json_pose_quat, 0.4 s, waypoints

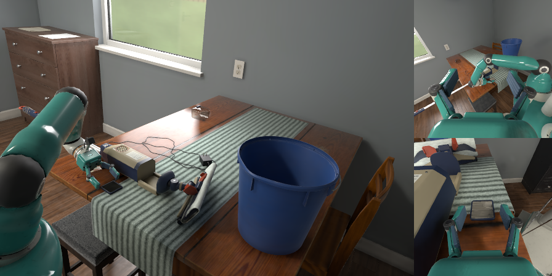R 412 -330 29, -69 -63 -36, -68 74 0, 70. L 349 121 501, 19 -98 -7, -97 -17 -20, 96. Camera -508 -458 659, 87 -21 -44, -19 -98 9
{"right": {"position": [0.412, -0.330, 0.029], "rotation": [0.528, 0.299, -0.768, 0.204], "gripper": 0.070}, "left": {"position": [0.349, 0.121, 0.501], "rotation": [0.381, 0.514, -0.520, 0.566], "gripper": 0.096}}

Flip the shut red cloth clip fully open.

{"right": {"position": [0.345, -0.317, 0.066], "rotation": [0.528, 0.415, -0.730, 0.131], "gripper": 0.066}, "left": {"position": [0.348, 0.121, 0.501]}}
